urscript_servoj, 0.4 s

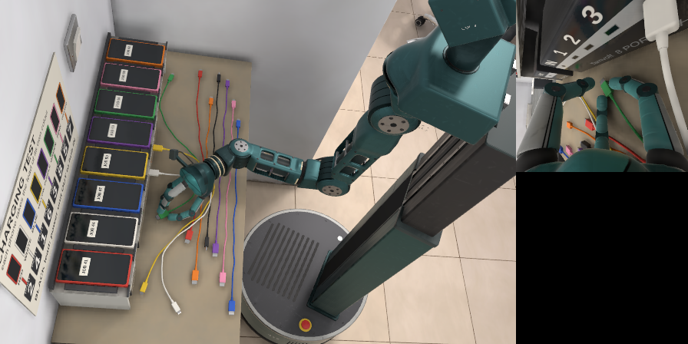R joints -13 -2 95 97 -52 89, 462 273 23, 36 76 -54, -23 -48 -84, 27, tips 0 -22 153, 19 11 152, -19 11 152. Torso joints 663. Base. Camera 205 733 1228, 7 -49 -87, -89 -41 17
servoj([-0.2183, -0.0262, 1.6598, 1.6900, -0.9091, 1.5509])
rq_move(209)
set_thumb([0.000, -0.022, 0.153])
set_index([0.019, 0.011, 0.152])
set_middle([-0.019, 0.011, 0.152])
set_torso([0.663])
set_base([0.000, 0.000, 0.0000])

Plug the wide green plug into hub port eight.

servoj([-0.2861, -0.0716, 1.7077, 1.6945, -0.7437, 1.5290])
rq_move(208)
set_index([0.018, 0.011, 0.152])
set_middle([-0.019, 0.010, 0.152])
set_base([0.000, 0.000, -0.0002])
